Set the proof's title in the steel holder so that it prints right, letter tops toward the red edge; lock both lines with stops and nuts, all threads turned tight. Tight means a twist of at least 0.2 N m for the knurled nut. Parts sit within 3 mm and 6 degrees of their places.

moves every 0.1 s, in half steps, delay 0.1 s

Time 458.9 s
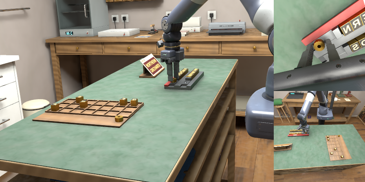C516 R534587603500600500559500581033e573474552

R502500499500398500500
R502498499498396501500
R502498499498396501500
R502500499500396500500
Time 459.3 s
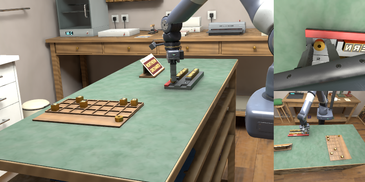C516 R534587603500600500481500598033e573474552

R501498497501396502500
R501498497501394502500
R502498499500396500500
R500500500500396500500
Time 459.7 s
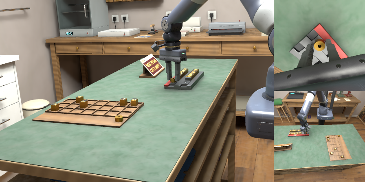C516 R534587603499600500423499564033e574474552

R500500500500396500500
R502498499500396500500
R502498499498396501500
R502498499498396501500
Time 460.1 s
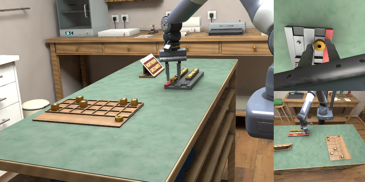C516 R534587603500600500400500491033e573474552

R502500499501396502500
R501498497501398502500
R501498497500396500500
R502498499500396500500
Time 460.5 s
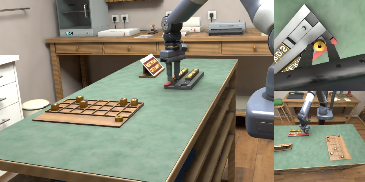C516 R534587603499600500435500424033e574474552

R502500499500398500500
R502498499500398500500
R500498500501396502500
R500498500501396502500
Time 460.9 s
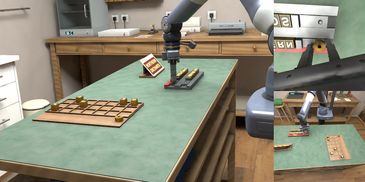C516 R534587603500600500507500400033e573474552

R502500499500396500500
R501500497500396500500
R501498497500396500500
R502498499500394500500
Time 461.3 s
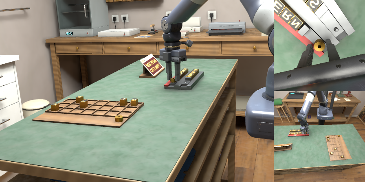C516 R534587603500600500575500434033e573474552

R502498499501394502500
R502500499501398502500
R502498499500396500500
R502498499500418500500
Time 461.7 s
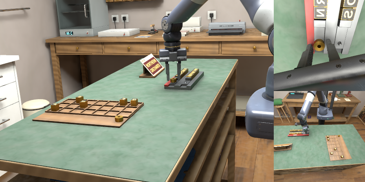C516 R534587603499600500600501505033e574474552

R499498498500462500500
hold
R502500499
R502500499500500500467
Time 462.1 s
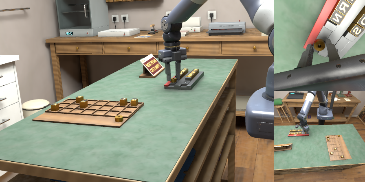C516 R534587603500600500591500541033e573474552

hold
R502498499
R502498499
hold
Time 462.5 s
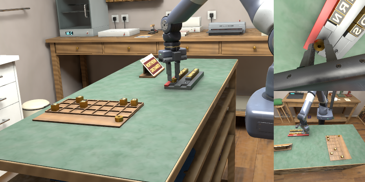C516 R534587603500600500591500542025e573474552

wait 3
R502498499500546500500
R502498499500592500500
R502498499500610500500
R502498499500610500500
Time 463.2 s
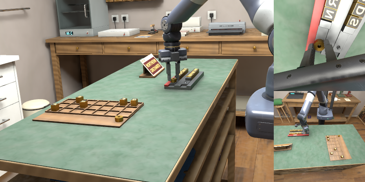C516 R534587603500600500600500509025e573474552

R502498499500610500500
R502498499500612500500
R502498499499610498500
R502498499499612498500
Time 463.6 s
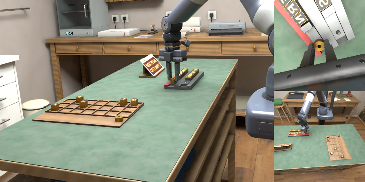C516 R534587603499600500574501433025e573474552

R502498499499612498500
R502498499499612498500
R502498499499612498500
R502498499499612498500
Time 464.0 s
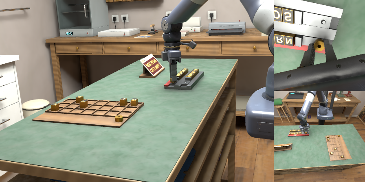C516 R534587603499600500500500400025e573474552

R502498499500612500500
R502498499500612500500
R502498499500610500500
R502498499500612500500
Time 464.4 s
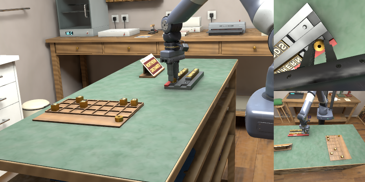C516 R534587603500600500426500433025e573474552

R502498499499612498500
R502498499499612498500
R502498499500612500500
R502498499502610499500
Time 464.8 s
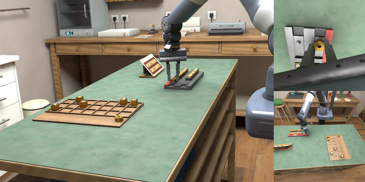C516 R534587603499600500401499510025e573474552

R502498499499610498500
R502498499499612498500
R502498499499610498500
R502498499499612498500
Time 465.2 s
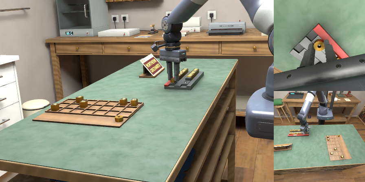C516 R534587603499600500440499580025e573474552

R502498499499610498500
R502498499499612498500
R502498499499610498500
R502498499500604500500
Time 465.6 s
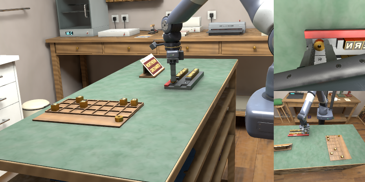C516 R534587603500600500519500598025e573474552

R502498499500564500500
R502498499500524500500
hold
hold
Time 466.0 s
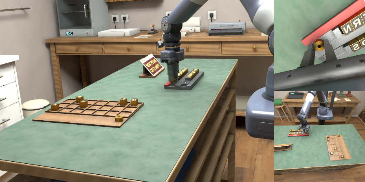C516 R534587603500600500564500577025e573474552

R502498499500500500510
R502498499500500500508
hold
hold
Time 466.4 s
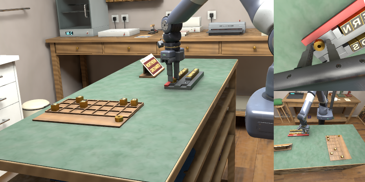C516 R534587603500600500564500577033e573474552

R501498497500492500500
R501498497500454500500
R502500499500412500500
R502500499500394500500
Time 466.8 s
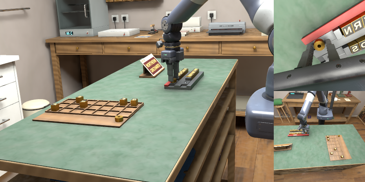C516 R534587603500600500552500585033e573474552

R502498499500388500500
R500498500499388503500
R500498500498388501500
R502500499500390500500
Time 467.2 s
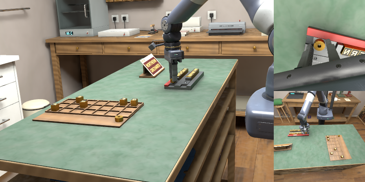C516 R534587603500600500473500596033e573474552

R501500497501390502500
R501498497501390502500
R502498499500388500500
R502498499500388500500
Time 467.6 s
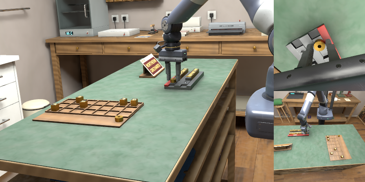C516 R534587603499600500411499546033e573474552

R502500499500390500500
R502498499500392500500
R502498499498390501500
R500498500498390501500
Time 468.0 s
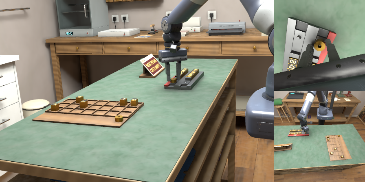C516 R534587603500600500407500464033e573474552

R502500499501390502500
R501500497501388502500
R501498497500390500500
R500498500500388500500
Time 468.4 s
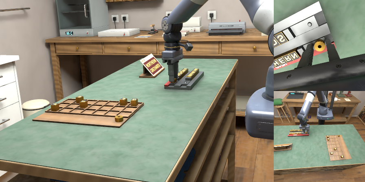C516 R534587603499600500463500407033e573474552

R502498499500390500500
R502498499501386502500
R501498497501390502500
R502500499500390500500
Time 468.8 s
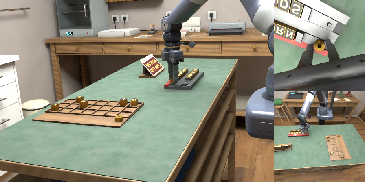C516 R534587603500600500545500410033e573474552

R502500499500390500500
R502498499500390500500
R502498499501390502500
R500498500501388502500
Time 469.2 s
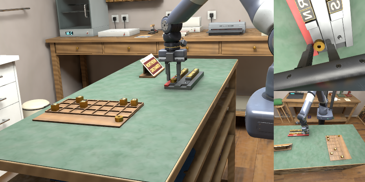C516 R534587603500600500596500472033e573474552

R502498499500398500500
R501498497500434500500
R501500497500478500500
hold
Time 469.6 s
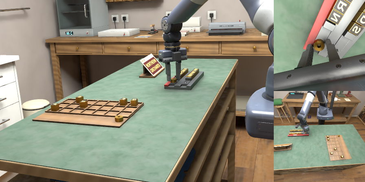C516 R534587603500600500592500540033e573474552

R500498500500500500467
R500498500
hold
hold
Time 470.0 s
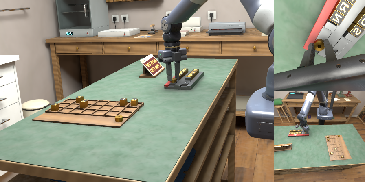C516 R534587603500600500591500542025e573474552

hold
hold
R502500499500546500500
R502500499500594500500
R502500499500610500500
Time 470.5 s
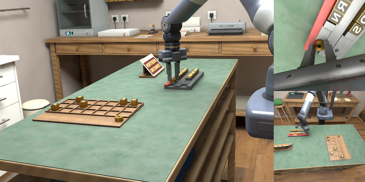C516 R534587603500600500596500529024e573474552

R502500499500612500500
R502500499500612500500
R502500499500612500500
R502500499499610498500
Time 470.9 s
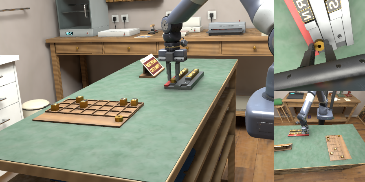C516 R534587603499600500586500449024e573474552

R502500499499610498500
R502500499500614500500
R502500499500612500500
R502500499499610498500
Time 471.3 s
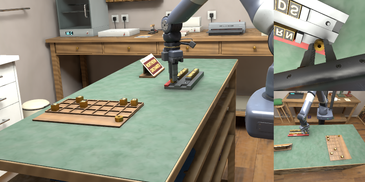C516 R534587603499600500520500402024e573474552

R502500499499612498500
R502500499500610500500
R502500499500610500500
R502500499500610500500
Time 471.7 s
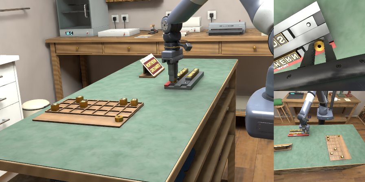C516 R534587603499600500441500419024e573474552

R502500499499610498500
R502500499499612498500
R502500499501612497500
R502500499502612499500
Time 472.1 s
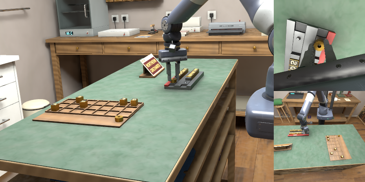C516 R534587603499600500401499489024e573475552

R502500499500610500500
R502500499500612500500
R502500499500612500500
R502500499500614500500
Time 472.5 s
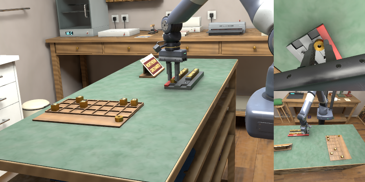C516 R534587603499600500425500566024e573474552

R502500499499612498500
R502500499499610498500
R502500499500612500500
R502500499500612500500
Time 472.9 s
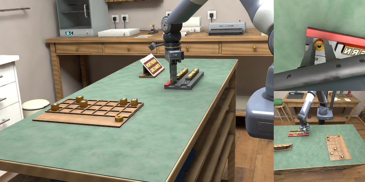C516 R534587603500600500499500600024e573474552

R502500499500604500500
R502500499500566500500
hold
hold
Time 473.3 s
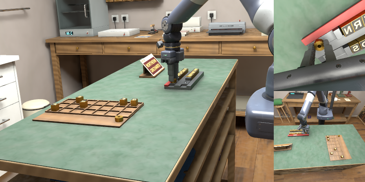C516 R534587603499600500564500577024e573474552

hold
R502500499500500500510
hold
hold
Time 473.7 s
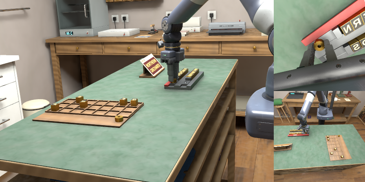C516 R534587603499600500564500577034e573474552

hold
R502498499500476500500
R502498499500432500500
R500498500500400500500
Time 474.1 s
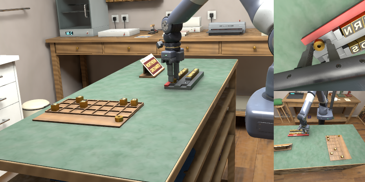C516 R534587603499600500553500585034e573474552

R499498498500390500500
R501498497500388500500
R502498499501388502500
R502498499501388502500
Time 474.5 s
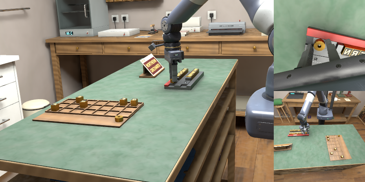C516 R534587603500600500474500597034e573475552

R502500499500390500500
R502500499500390500500
R502500499498388501500
R502498499498388501500
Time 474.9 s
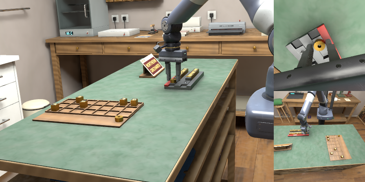C516 R534587603500600500407500536034e573475552

R499498498500390500500
R499498498501388502500
R502498499501388502500
R502498499500390500500
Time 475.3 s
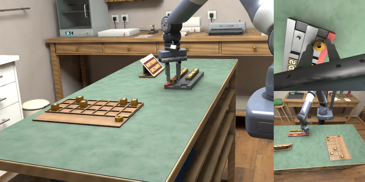C516 R534587603499600500406499465034e573474552

R502498499500388500500
R502500499500388500500
R502500499500390500500
R501500497500388500500
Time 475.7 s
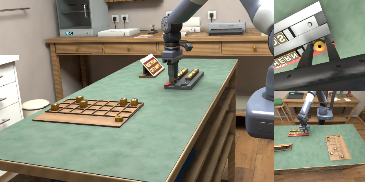C516 R534587603500600500464500407034e573474552

R501498497501392502500
R502498499501392502500
R502498499500388500500
R500500500500390500500
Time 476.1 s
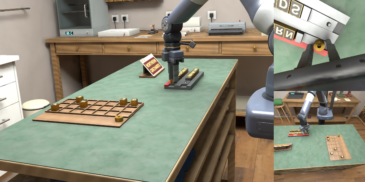C516 R534587603500600500553500415034e573474552

R500498500500388500500
R502498499500388500500
R502498499500390500500
R502500499500388500500
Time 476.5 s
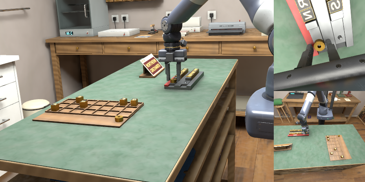C516 R534587603500600500596500472034e573474552

R502500499499390503500
R501498497499414503500
R502498499500458500500
hold
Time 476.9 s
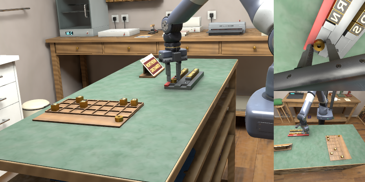C516 R534587603500600500592501540034e573475552

hold
R501498497500500500467
hold
hold
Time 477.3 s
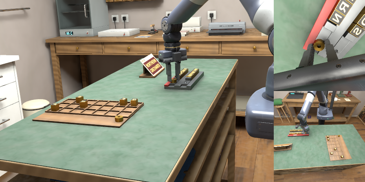C516 R534587603500600500591500541026e573475552

hold
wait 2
R502498499500546500500
R502498499500594500500
R502498499500610500500
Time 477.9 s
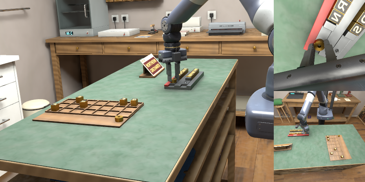C516 R534587603500600500596500529025e573475552

R502498499502610499500
R502498499502610499500
R502498499499612498500
R502498499499614498500
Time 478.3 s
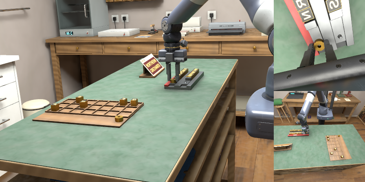C516 R534587603499600500586501450025e573474552

R502498499499614498500
R502498499499612498500
R504498499499610498500
R504498499499612498500
